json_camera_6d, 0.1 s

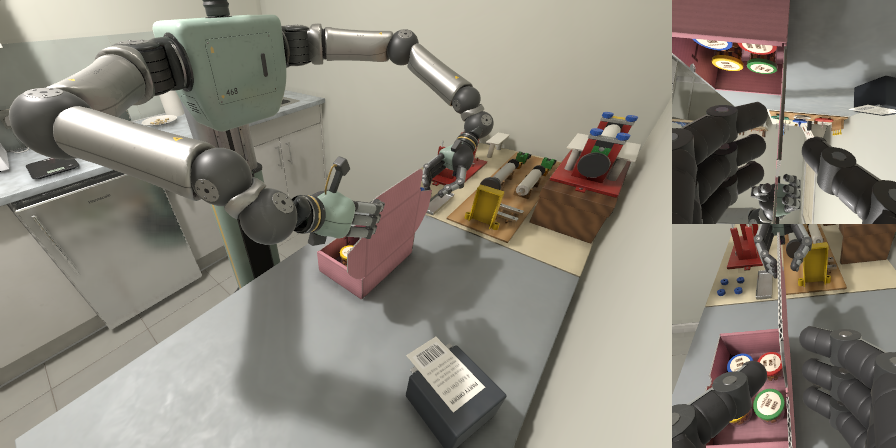R 54 -27 592, 63 -7 78, 73 40 -55, 23, tips 0 -21 145, 23 19 146, 0 20 146, -23 19 146. L 274 -97 823, -58 80 -15, 71 41 -57, 24, tips 0 21 145, 23 -20 147, 0 -20 146, -23 -20 147. Base. Camera 613, -4 -80 -59
{"right": {"position": [0.054, -0.027, 0.592], "rotation": [0.274, -0.912, -0.305, 0.731, 0.404, -0.551], "gripper": 0.023, "thumb": [0.000, -0.021, 0.145], "index": [0.023, 0.019, 0.146], "middle": [0.000, 0.020, 0.146], "ring": [-0.023, 0.019, 0.146]}, "left": {"position": [0.274, -0.097, 0.823], "rotation": [0.393, 0.439, 0.808, 0.713, 0.408, -0.570], "gripper": 0.024, "thumb": [0.000, 0.021, 0.145], "index": [0.023, -0.020, 0.147], "middle": [0.000, -0.020, 0.146], "ring": [-0.023, -0.020, 0.147]}, "base": [0.000, 0.000, 0.000]}

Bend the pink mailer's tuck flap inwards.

{"right": {"position": [0.066, -0.028, 0.604], "rotation": [0.271, -0.910, -0.313, 0.730, 0.406, -0.549], "gripper": 0.018, "thumb": [0.000, -0.020, 0.145], "index": [0.023, 0.018, 0.146], "middle": [0.000, 0.019, 0.146], "ring": [-0.023, 0.018, 0.146]}, "left": {"position": [0.261, -0.079, 0.820], "rotation": [0.390, 0.431, 0.814, 0.713, 0.417, -0.563], "gripper": 0.017, "thumb": [0.000, 0.019, 0.145], "index": [0.023, -0.018, 0.147], "middle": [0.000, -0.018, 0.146], "ring": [-0.023, -0.018, 0.147]}, "base": [0.000, 0.000, 0.000]}
